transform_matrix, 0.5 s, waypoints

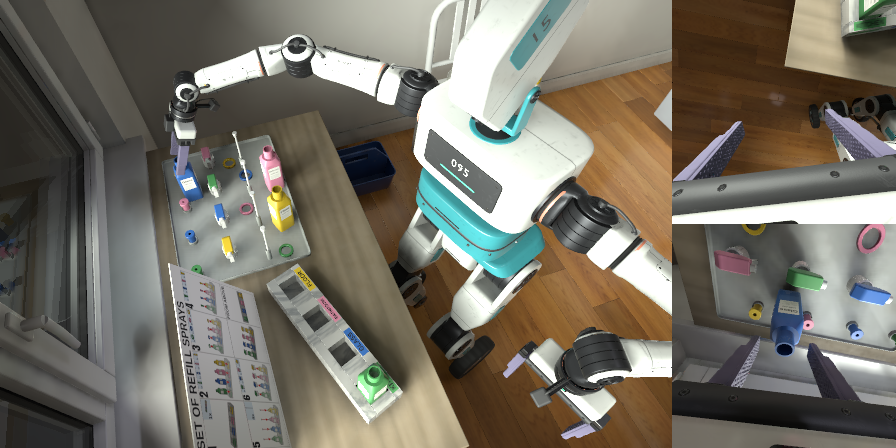R 565 -663 167, 36 -9 -93, 25 97 0, 76. L 300 410 253, 0 0 -100, 0 -100 0, 128. Base. Camera 717 356 1168, -32 -46 -83, -80 60 -2
right matrix: -0.897 0.253 0.363 0.565 0.235 0.967 -0.094 -0.663 -0.375 0.001 -0.927 0.167; gripper: 0.076
left matrix: 1.000 0.000 0.000 0.300 0.000 -1.000 -0.001 0.410 0.000 0.001 -1.000 0.253; gripper: 0.128
base: 0.000 0.000 0.000

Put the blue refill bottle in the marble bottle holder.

right matrix: -0.896 0.252 0.366 0.565 0.234 0.968 -0.094 -0.663 -0.377 0.001 -0.926 0.097
